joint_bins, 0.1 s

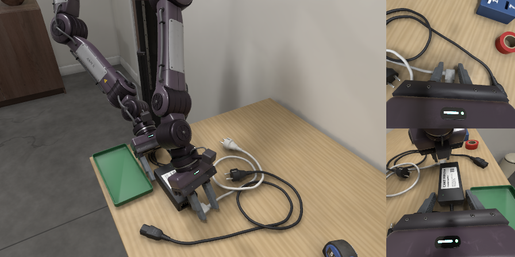R joints 30 1 -75 52 10 -13 -139, 562 155 25, 67 53 -52, 62 -78 0, 74. L joints 70 -17 137 36 0 26 83, 681 283 27, 37 44 -82, 77 -64 0, 36. Torso joints 860. Camera 1105 282 606, -79 -7 -61, -10 100 1

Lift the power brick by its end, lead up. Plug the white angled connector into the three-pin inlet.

129 126 128 123 128 130 128 172 126 130 128 124 128 129 128 82 128
